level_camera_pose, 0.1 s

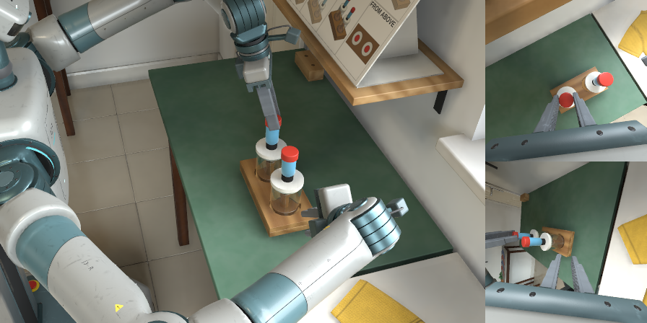R 140 777 713, -20 71 68, 20 71 -68, 26. L 78 727 976, 27 96 -2, -6 0 -100, 35. Base. Camera 1720, 1 66 75, 100 -1 0
R535694428480571568520571432026 L520682494527596498494500400035 B500500500

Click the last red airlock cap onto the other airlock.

L520683494527596498494500400025
